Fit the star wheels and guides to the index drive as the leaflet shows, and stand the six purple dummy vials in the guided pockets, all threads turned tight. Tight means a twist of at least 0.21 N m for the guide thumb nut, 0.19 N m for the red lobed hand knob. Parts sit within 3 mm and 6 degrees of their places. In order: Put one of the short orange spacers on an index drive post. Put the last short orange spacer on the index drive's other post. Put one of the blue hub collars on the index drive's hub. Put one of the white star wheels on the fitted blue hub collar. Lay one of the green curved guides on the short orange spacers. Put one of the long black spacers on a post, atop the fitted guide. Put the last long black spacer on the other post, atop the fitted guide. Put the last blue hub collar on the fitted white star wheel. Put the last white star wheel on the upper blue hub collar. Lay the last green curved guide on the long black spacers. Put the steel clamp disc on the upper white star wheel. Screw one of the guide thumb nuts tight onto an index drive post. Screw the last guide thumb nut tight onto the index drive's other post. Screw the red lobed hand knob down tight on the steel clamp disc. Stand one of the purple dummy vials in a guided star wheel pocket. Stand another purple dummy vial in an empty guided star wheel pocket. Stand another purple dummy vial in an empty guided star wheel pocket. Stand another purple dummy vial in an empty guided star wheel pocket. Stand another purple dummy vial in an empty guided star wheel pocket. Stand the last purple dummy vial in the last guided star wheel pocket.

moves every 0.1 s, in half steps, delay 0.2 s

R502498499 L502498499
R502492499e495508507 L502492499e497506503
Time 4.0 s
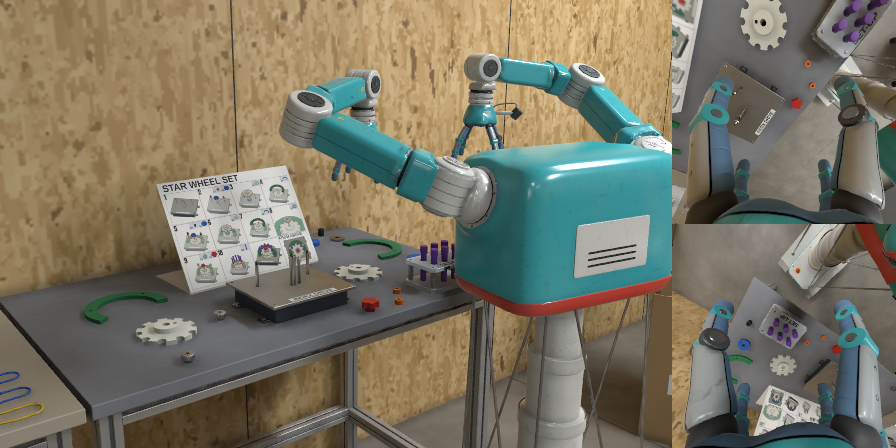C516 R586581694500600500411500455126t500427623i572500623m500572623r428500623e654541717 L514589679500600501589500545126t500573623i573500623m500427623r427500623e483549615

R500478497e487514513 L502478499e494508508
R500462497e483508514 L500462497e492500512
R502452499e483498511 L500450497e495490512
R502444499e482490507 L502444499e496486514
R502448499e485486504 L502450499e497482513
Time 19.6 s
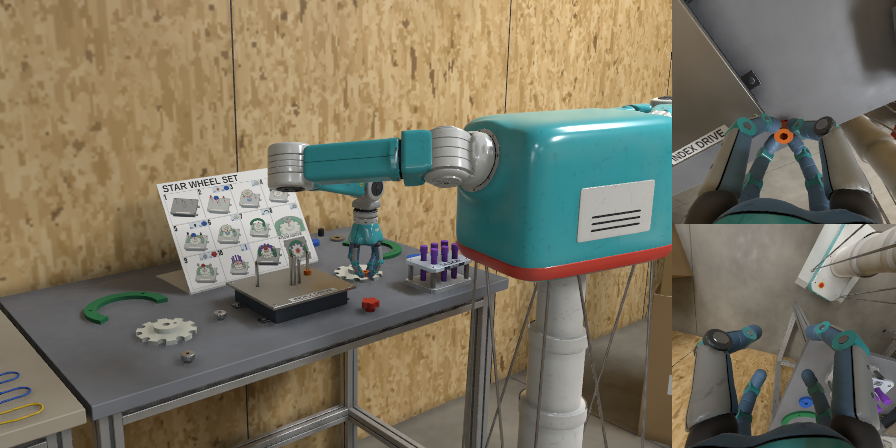C516 R642620716500600500401500484066t500460623i539500623m500539623r461500623e714560720 L508643666501600500567500574014t500513622i513500622m500486622r486500622e474569605

L410452495500530500500
L410454495500528500500
L410454495500528500500
L411452494500530500500
L411452494500530500500
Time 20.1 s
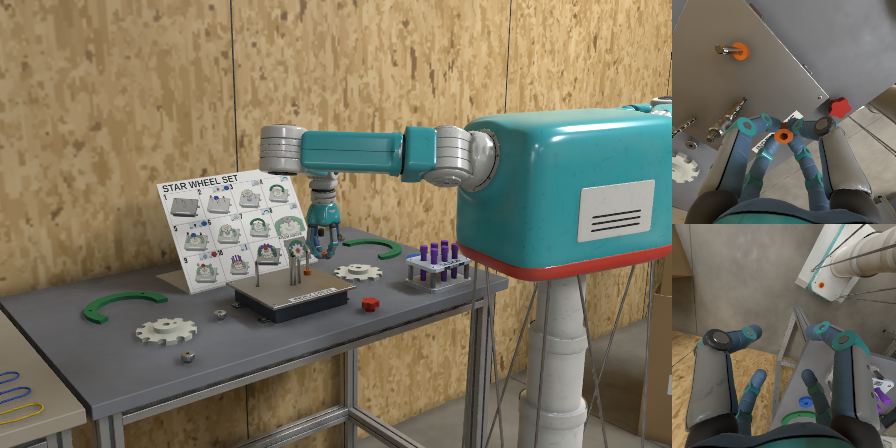C516 R642620716500600500401500484066t500460623i539500623m500539623r461500623e714559720 L483631665501600500584499554014t500513622i513500622m500486622r486500622e473560595

L411454496500530500500
L410456495500530500500
L410466495501530502500
L414484494501528502500
L441526495500520500500
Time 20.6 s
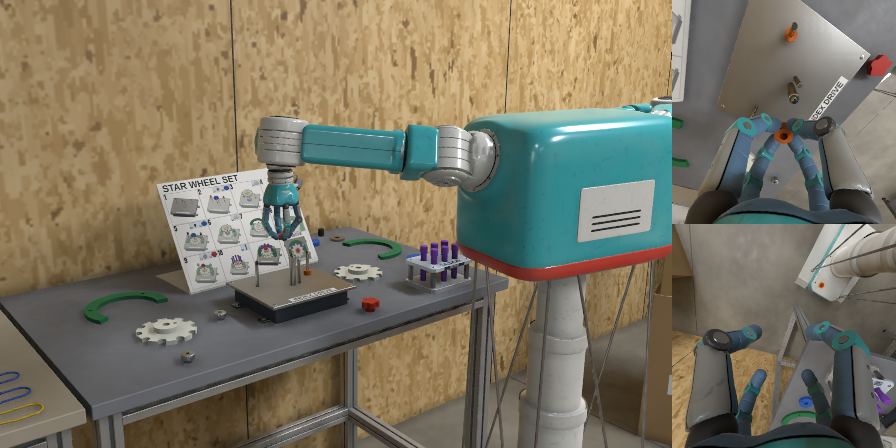C516 R642620716500600500401500484066t500460623i539500623m500539623r461500623e714559720 L461620664501600500595499531014t500513622i513500622m500486622r486500622e473557593

L469560497498510501500e500524516
L489558499e501520510
L499534498501502502500e500510506
L503518497e500506497
hold
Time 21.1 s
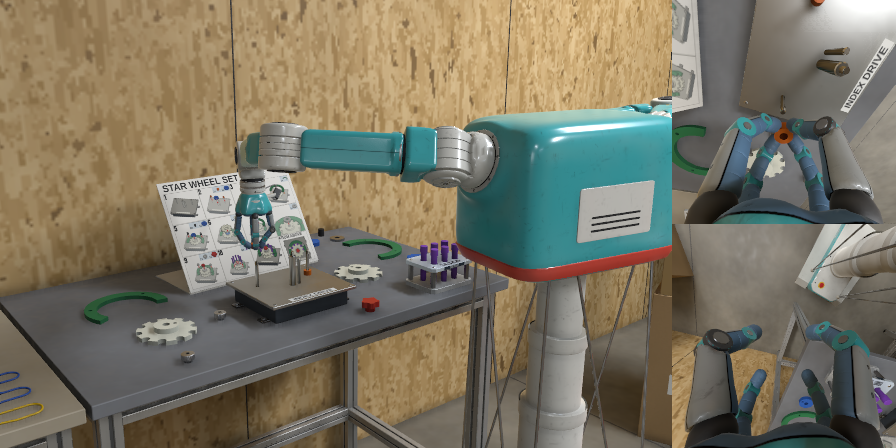C516 R642620716500600500401500484066t500460623i539500623m500539623r461500623e714560720 L449630663500600500598500519014t500513622i513500622m500486622r486500622e473561596

L500500500
L500498500
hold
hold
hold
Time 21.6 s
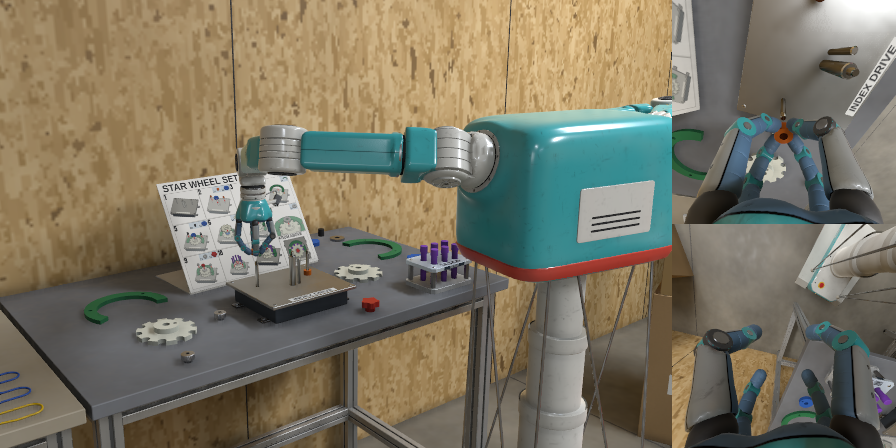C516 R642620716500600500401500484066t500460623i539500623m500539623r461500623e714560720 L450632663500600500598500519014t500513622i513500622m500486622r486500622e473562596

L501510502
L504522505
L504526502
L503524500
L502514499
hold
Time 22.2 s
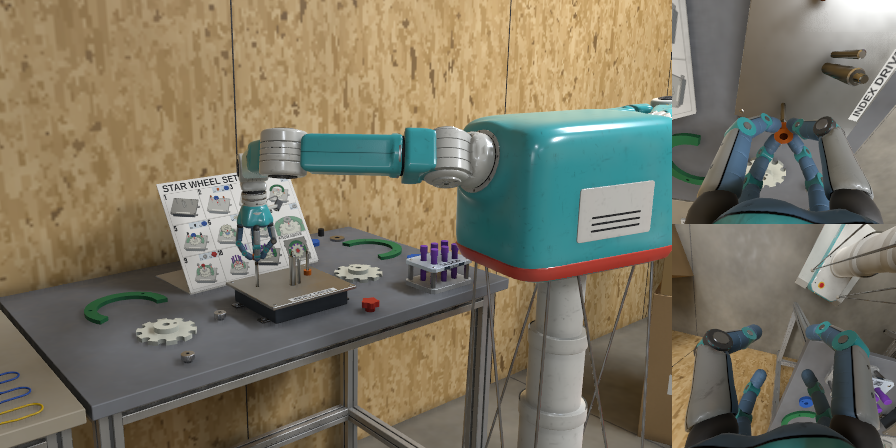C516 R642620716500600500401500484066t500460623i539500623m500539623r461500623e714560720 L450636664500600500598500519014t500513622i513500622m500486622r486500622e473565598

hold
hold
L502512499
L502532499
L500550497
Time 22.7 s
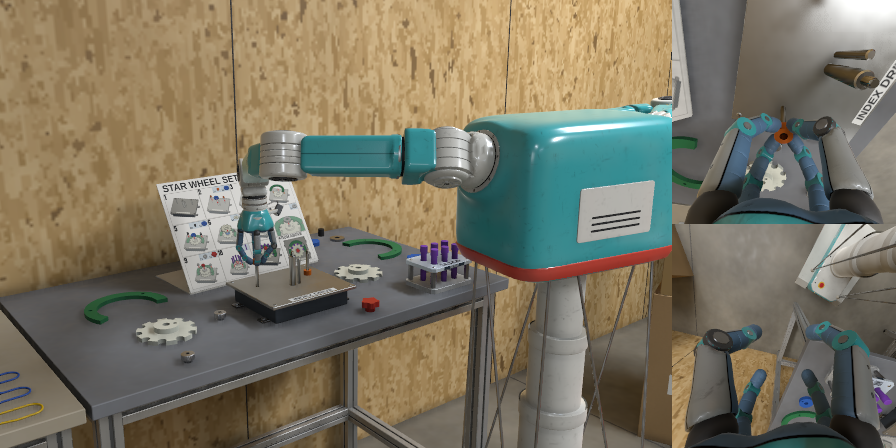C516 R642620716500600500401500484066t500460623i539500623m500539623r461500623e714560720 L450639664500600501598500519014t500513622i513500622m500486622r486500622e473566598

L500554497
L500544497
L503530497t500490495i485501492m500515492r515501492
L500516497t500497499i495500498m500506498r506500498
L500506497t500501500i501500500m500499500r499500500
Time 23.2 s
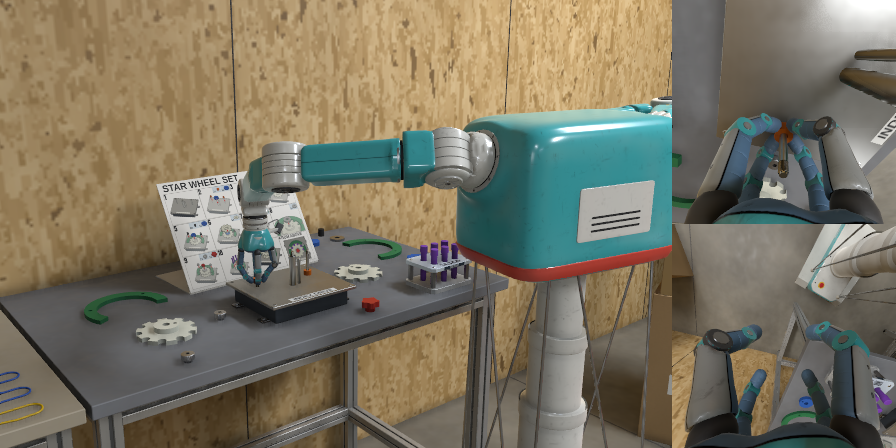C516 R642620716500600500401500484066t500460623i539500623m500539623r461500623e714560720 L450651664500600501598500519014t500513622i513500622m500486622r486500622e474572600

Lt500502500i502500500m500498500r498500500
L502500499t500503499i503500499m500497499r497500499
L502500499t500503500m500497500r497500500
Lt500503500i503500500m500497500r497500500
hold
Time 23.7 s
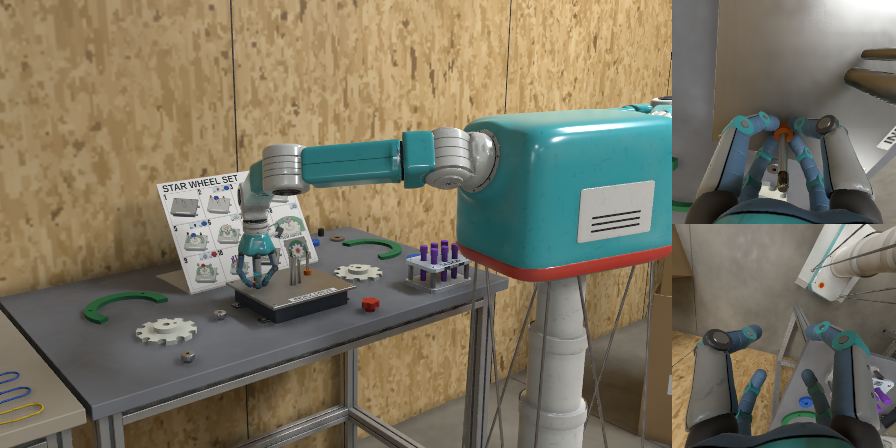C516 R642620716500600500401500484066t500460623i539500623m500539623r461500623e714560720 L450652664500600500598500519020t500516622i517500621m500483622r483500622e474573600

L502492499t500503500i501500500m500497500
L500476500r498500500
L500452500t500502501i501500501m500499501r498500501
L499430498i502500501m500499501
L502414496t500501501i502500501m500499501r498500501
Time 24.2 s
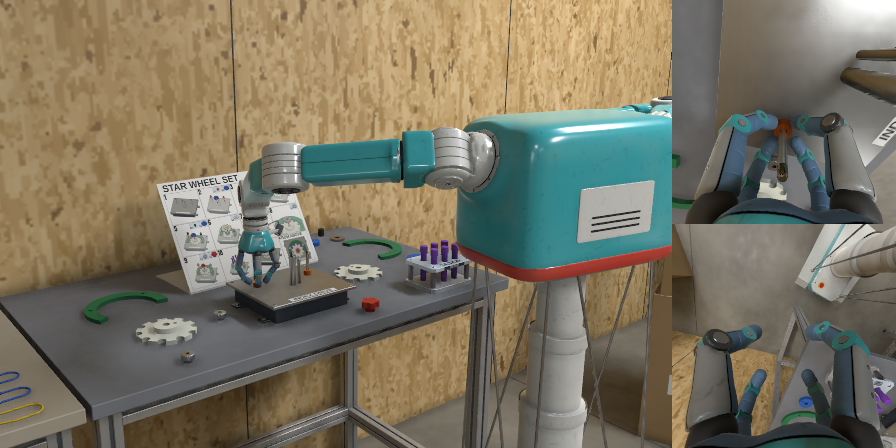C516 R642620716500600500401500484066t500460623i539500623m500539623r461500623e714560720 L450648664500600500598500519026t500520622i518500622m500480622r481500622e473570599

L511406491500504500500i502500501
L530418480500512500500t500508500i509500500m500492500r491500500
L554446462499520498500t500516500i517500500m500484500r484500500
L570474449499528498500i515500500
L577494443500530500500t500509500
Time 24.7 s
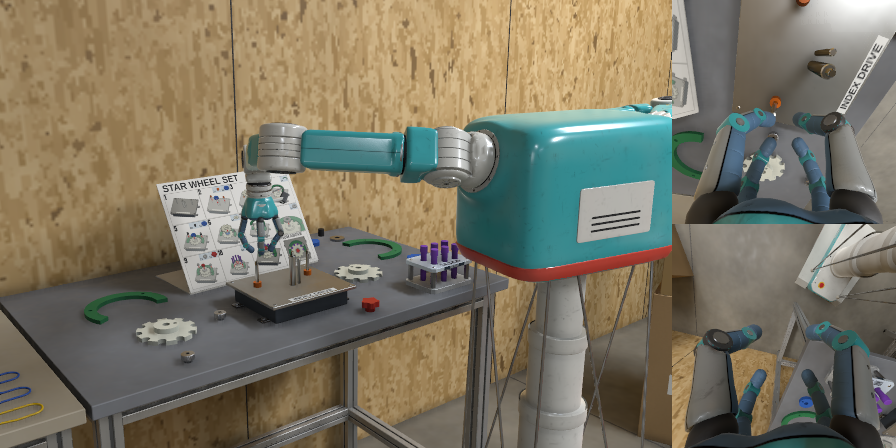C516 R642620716500600500401500484066t500460623i539500623m500539623r461500623e714560720 L459627658500600500600500508047t500531623i530500623m500471623r470500623e473559590

L580502443500530500500
L582504445499532498500
L582504445502532499500
L580504443502530499500
L577502443499530498500
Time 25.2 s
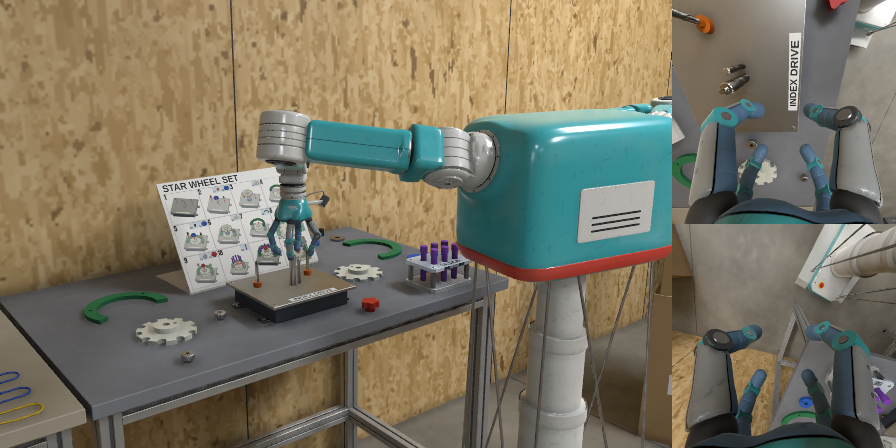C516 R642620716500600500401500484066t500460623i539500623m500539623r461500623e714560720 L480628643500600501598500478059t500537623i537500623m500464623r464500623e475552575

L574502448499528498500
L562502459500524500500
L544502468500518500500
L526500481499510498500
L511500491
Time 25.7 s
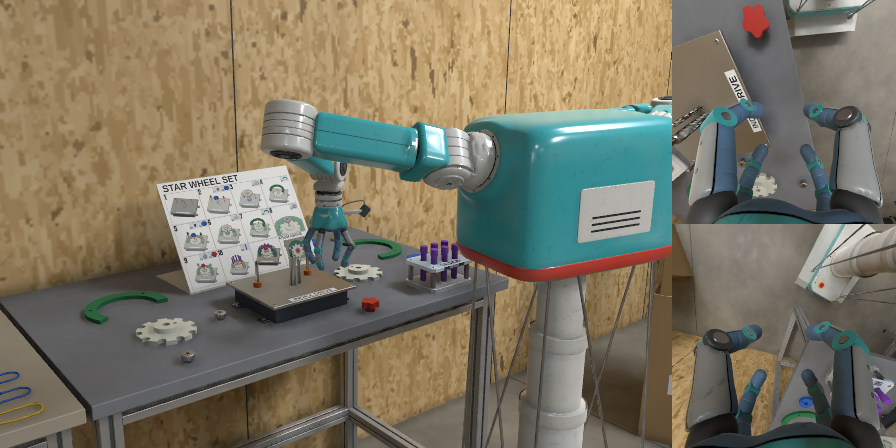C516 R642620716500600500401500484066t500460623i539500623m500539623r461500623e714560720 L497630631500600500591500458059t500537623i537500623m500464623r464500623e478548567

hold
L500498500500500500500
hold
B500500502
B499500508
B498500518
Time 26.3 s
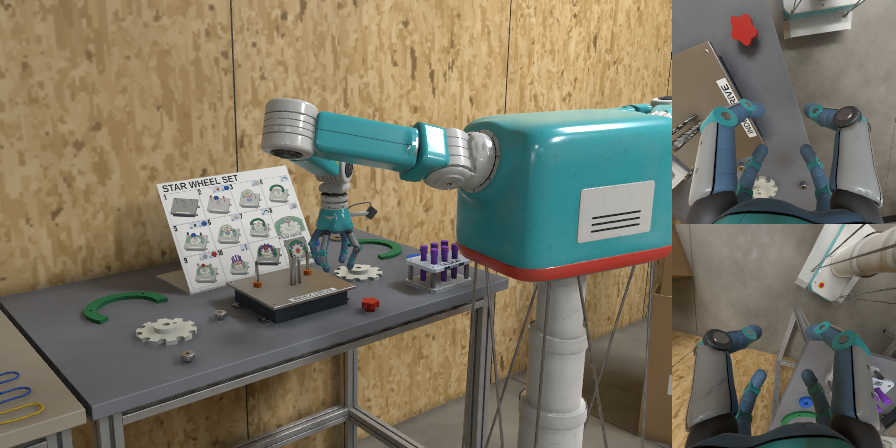C516 R642620716500600500401500484066t500460623i539500623m500539623r461500623e714560720 L497630631500600500590500457059t500537623i537500623m500464623r464500623e478548567

B497500529
B496501538
L500498497 B495502546
R498498501 L500498497 B495503555
L501498497 B494504564
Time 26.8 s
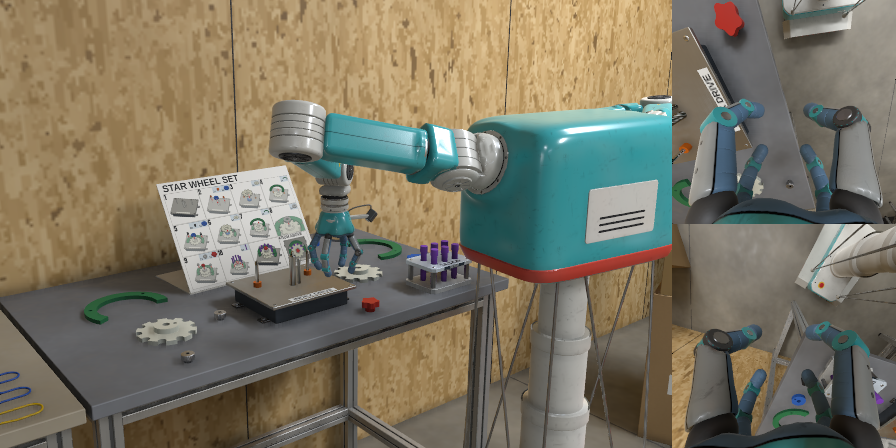C516 R634620717500600500403500476066t500460623i539500623m500539623r461500623e705560728 L498630619500600500594500465059t500537623i537500623m500464623r464500623e485548552

R499498498 B493505570
R499498498 B493507576
B493509583
L499498498 B492510587
B491512590
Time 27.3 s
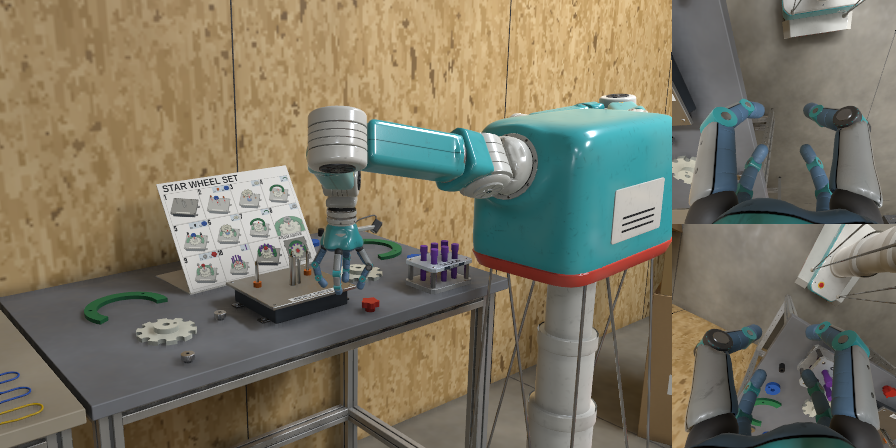C516 R611620716500600500412500452066t500460623i539500623m500539623r461500623e678560744 L504630587500600500599500490059t500537623i537500623m500464623r464500623e507548520

B491514592
B492517593
R498498498 B493518594
B494520593
B496522588
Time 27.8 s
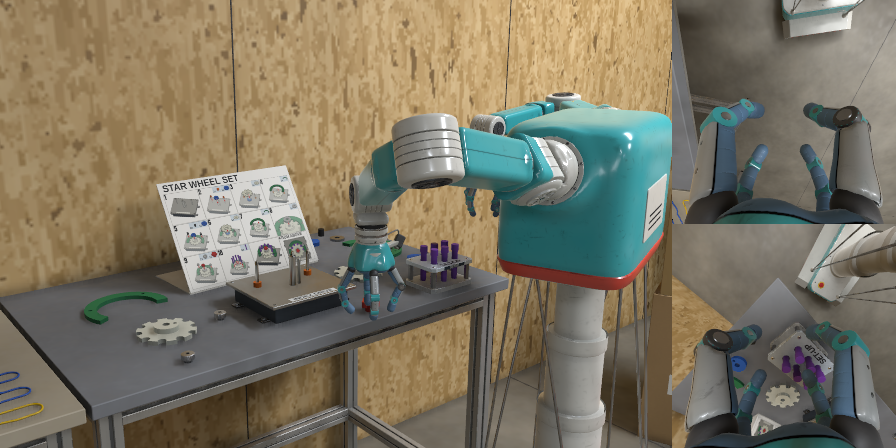C516 R589620709500600500427500432066t500460623i539500623m500539623r461500623e643560753 L518630557500600500599500515059t500537623i537500623m500464623r464500623e542548491

B497524581
B498525571
B499526562
B499528550
L498498502 B499529536
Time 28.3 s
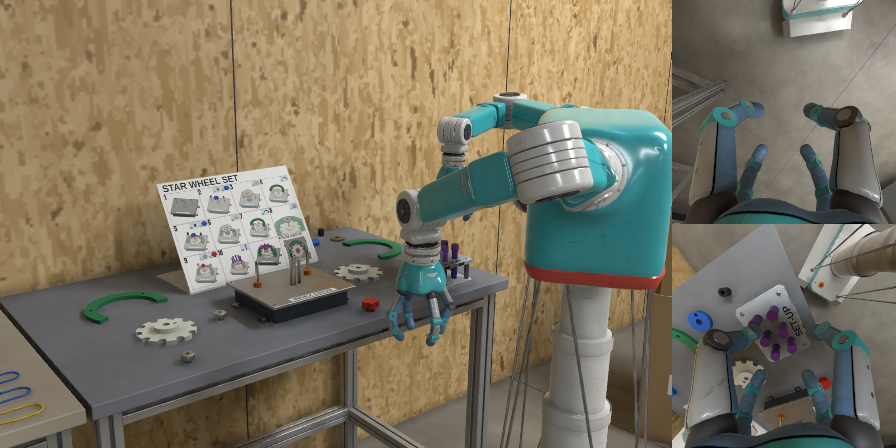C516 R567620696500600500447500415066t500460623i539500623m500539623r461500623e609560754 L538630531500600500592500540059t500537623i537500623m500464623r464500623e577548474

R502498500 B499530528
B500531517
B502532510
R502498501 B508533503
B517533499
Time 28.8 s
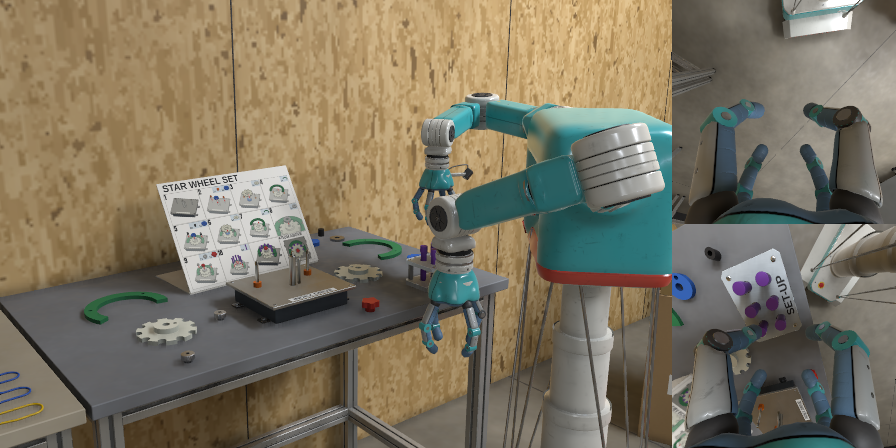C516 R559620690500600500457500410066t500460623i539500623m500539623r461500623e595560752 L547630523500600500587500550059t500537623i537500623m500464623r464500623e590548471

L494500500 B527532495
R495500503 B536531498
B544531502
B551531506
B558531509
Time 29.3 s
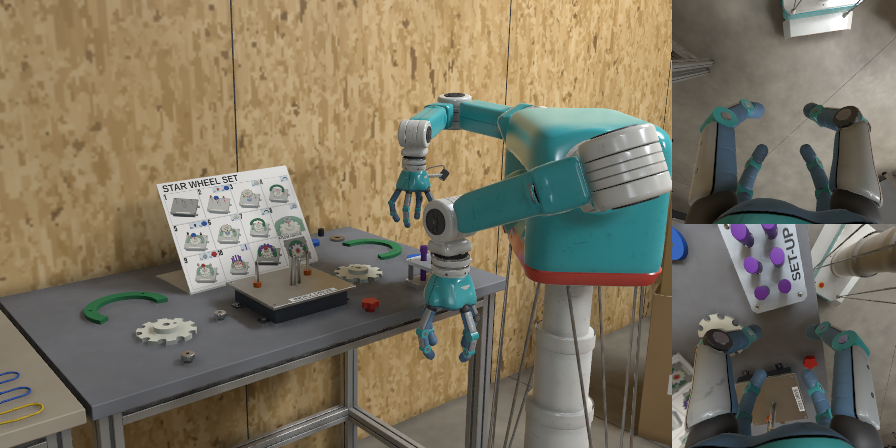C516 R539620686500600500464500407066t500460623i539500623m500539623r461500623e569560751 L540630518500600500583500556059t500537623i537500623m500464623r464500623e584548470

R496498499 B563530512
B566530514
B569529515
B570530515
B569530515
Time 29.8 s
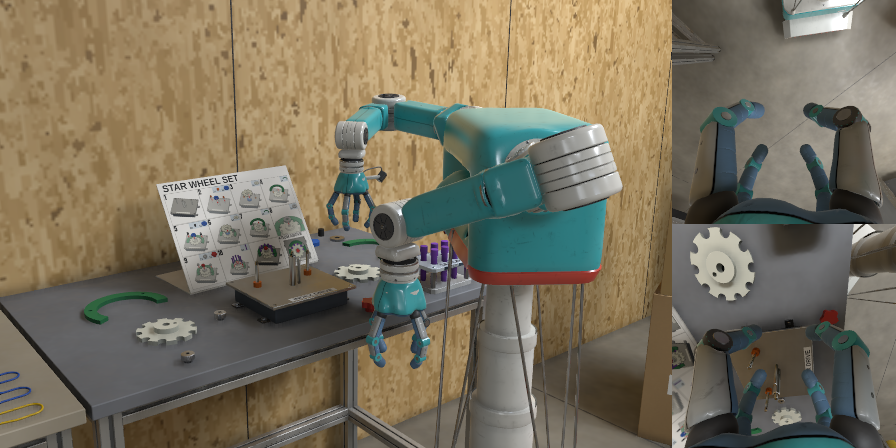C516 R498620678500600500475500403066t500460623i539500623m500539623r461500623e518560745 L518630511500600500576500565059t500537623i537500623m500464623r464500623e567548468

B566529514
B562529511
B557530507
B551530504
B543530500
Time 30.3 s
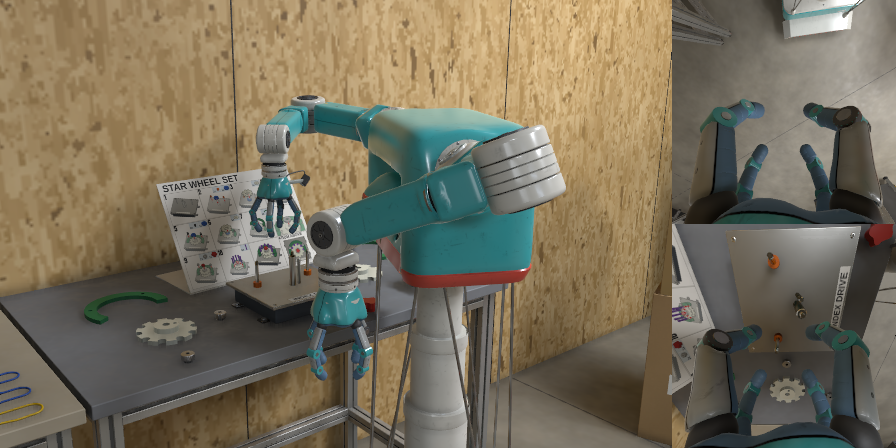C516 R454620664500600500487500401066t500460623i539500623m500539623r461500623e466560733 L495630501500600500567500575059t500537623i537500623m500464623r464500623e550548465

B534530496
L506496502 B524531491
B514531485
hold
B499532473
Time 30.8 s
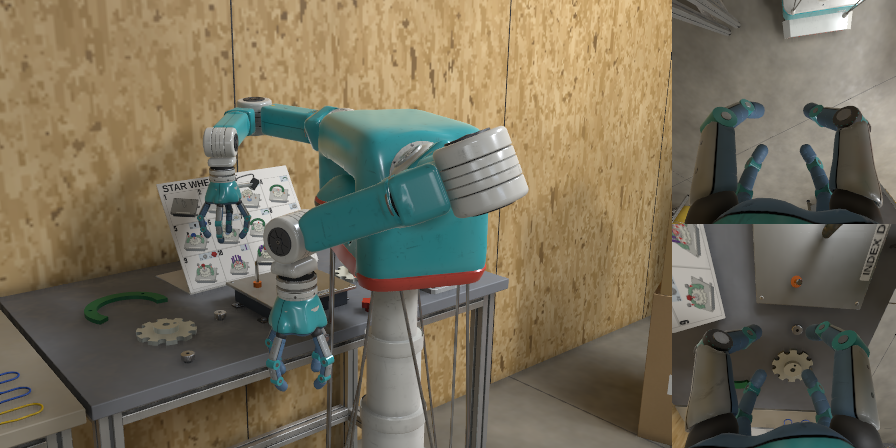C516 R430620654500600500494500400066t500460623i539500623m500539623r461500623e442560726 L483630494500600500561500579059t500537623i537500623m500464623r464500623e542548463

B497531478
B497529485
R498498499 B497529476
L502498501 B497529467
B497527464
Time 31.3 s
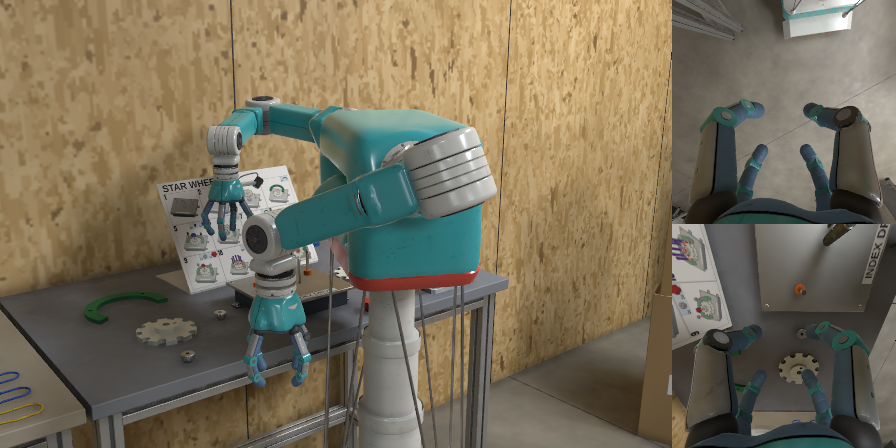C516 R436620662500600500485500401066t500460623i539500623m500539623r461500623e454560732 L472630498500600500569500573059t500537623i537500623m500464623r464500623e528548461

L499498502 B497526458
R500500500 B497525448
R502498501500502500500 B497524443
B497522440
R502498501 L500498500 B497520437
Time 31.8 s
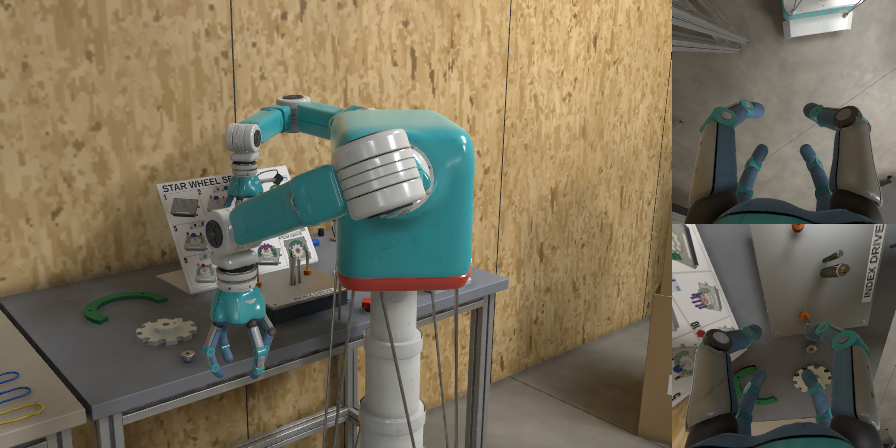C516 R449620676500600500466500406066t500460623i539500623m500539623r461500623e480560742 L455630509500600500581500559059t500537623i537500623m500464623r464500623e502548461

B498518431
R499498502 B499516424
L500498502500502500500 B499514420
B499513418
B500510420
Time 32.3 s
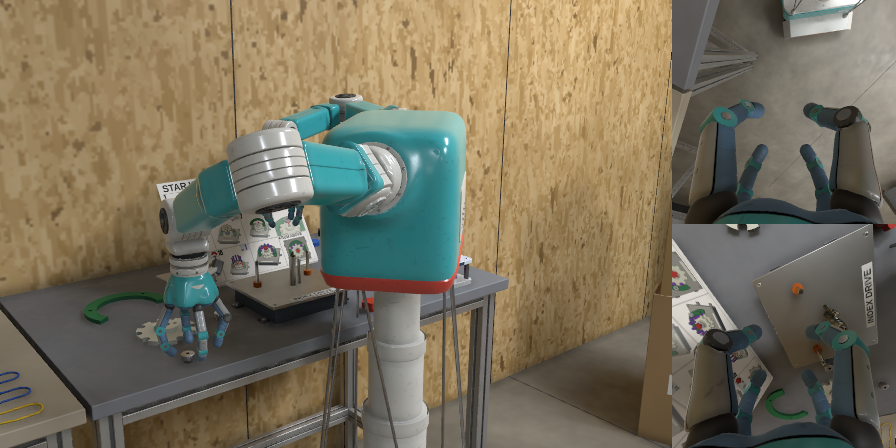C516 R471620693500600500443500418066t500460623i539500623m500539623r461500623e519560748 L433630529500600500594500535059t500537623i537500623m500464623r464500623e466548471

R502498500 B501507420
B502505416
B502504415
B503501416
B503499419
